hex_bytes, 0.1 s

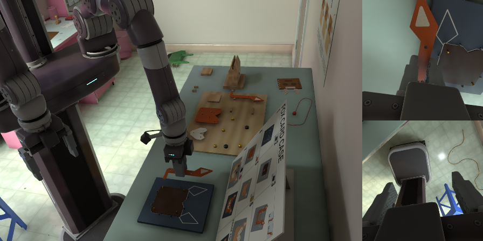R -382 525 588, 0 100 0, -66 0 -76, 94. L -76 687 689, 1 100 1, -27 1 -96, 18. Base. Camera 746, -6 59 81, 99 11 0

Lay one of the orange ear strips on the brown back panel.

8008008008008008000007D887C830800800800E61800800800
